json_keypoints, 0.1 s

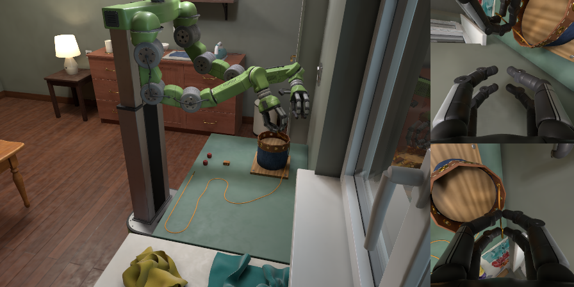R 644 -119 1005, 53 -32 -78, 83 0 56, 0, tips 18 -6 146, 18 7 146, -18 8 146, -18 -9 146. L 722 -18 1043, 29 -82 -50, -20 46 -86, 14, tips 18 15 146, 18 -15 147, -18 -15 146, -18 15 146. Base. Camera 802 -1394 1638, -29 82 -49, 94 33 0
{"right": {"points": [580.1, -80.3, 1099.5, 635.7, -118.8, 999.8, 652.3, -118.8, 1011.1], "thumb": [18.4, -5.9, 145.7], "index": [18.4, 7.1, 145.8], "middle": [-18.4, 8.2, 146.1], "ring": [-18.4, -8.6, 146.1]}, "left": {"points": [687.6, 80.1, 1103.2, 718.9, -9.9, 1028.2, 725.7, -25.7, 1057.8], "thumb": [18.3, 15.0, 146.3], "index": [18.4, -15.2, 146.5], "middle": [-18.4, -14.6, 146.5], "ring": [-18.4, 14.9, 146.3]}, "base": [0.0, 0.0, 0.000]}

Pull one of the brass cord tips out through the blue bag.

{"right": {"points": [573.0, -65.4, 1085.1, 640.2, -113.7, 997.7, 653.5, -117.4, 1012.2], "thumb": [18.4, -4.2, 144.8], "index": [18.4, 4.1, 144.6], "middle": [-18.4, 3.5, 144.2], "ring": [-18.4, -3.8, 144.0]}, "left": {"points": [687.7, 80.2, 1103.2, 719.0, -9.7, 1028.2, 725.8, -25.5, 1057.8], "index": [18.4, -15.1, 146.2], "middle": [-18.4, -14.9, 146.6], "ring": [-18.4, 15.3, 146.4]}, "base": [0.1, 0.0, 0.000]}
